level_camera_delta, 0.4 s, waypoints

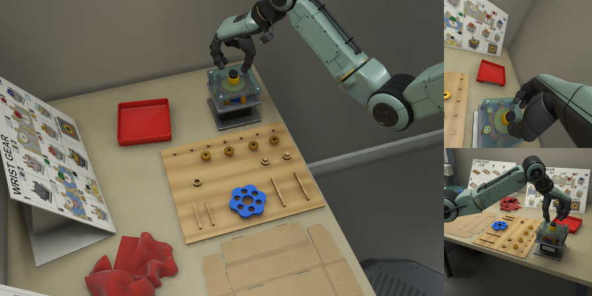R 16 786 936, 0 100 0, -92 0 40, 42, tips 19 25 148, 31 86 150, 8 87 150, -13 48 79. Base. Camera 1786, -1 77 63, 100 2 0

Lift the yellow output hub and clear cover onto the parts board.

R500539499500500500501t500499500m500500500r500500500 B500500500
